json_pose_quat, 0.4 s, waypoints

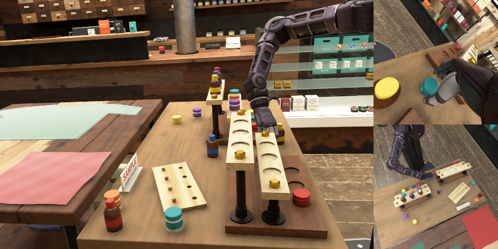R 385 -240 45, 0 0 -100, 22 97 0, 56, tips 12 4 105, 20 73 105, 5 73 105, -8 34 55, -18 33 50. Base. Camera 987 562 477, -33 -88 -34, -92 38 -7
{"arm": {"position": [0.385, -0.240, 0.045], "rotation": [0.001, -0.112, -0.994, -0.001], "gripper": 0.056, "thumb": [0.012, 0.004, 0.105], "index": [0.020, 0.073, 0.105], "middle": [0.005, 0.073, 0.105], "ring": [-0.008, 0.034, 0.055], "little": [-0.018, 0.033, 0.050]}, "base": [0.000, 0.000, 0.000]}

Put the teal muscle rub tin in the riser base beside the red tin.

{"arm": {"position": [0.385, -0.240, 0.032], "rotation": [0.002, -0.112, -0.994, -0.001], "gripper": 0.045, "thumb": [0.012, 0.008, 0.105], "index": [0.020, 0.066, 0.105], "middle": [0.006, 0.067, 0.105], "ring": [-0.009, 0.034, 0.056]}}
